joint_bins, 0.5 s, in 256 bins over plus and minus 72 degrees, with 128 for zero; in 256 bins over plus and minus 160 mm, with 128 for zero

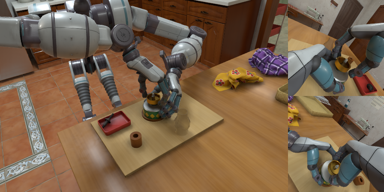R joints 144 23 -105 115 -112 59 -111, 661 141 918, -1 -1 -100, 84 54 -1, 59, tips 22 19 153, 34 97 155, 9 98 154. L joints 55 67 -32 131 45 -30 94, 658 149 866, 17 -87 -47, -98 -19 -1, 84, tips 22 -7 153, 30 -111 155, 6 -111 155. Torso joints 294. Base. Camera 1278 -120 1388, -77 28 -57, 38 92 -7

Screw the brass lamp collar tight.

128 128 128 128 129 127 126 106 128 132 128 128 123 128 128 124 128 128 128 128 128 128 128 128 148 128 128 128 128 128 128 128 128 128 128 128 128 128
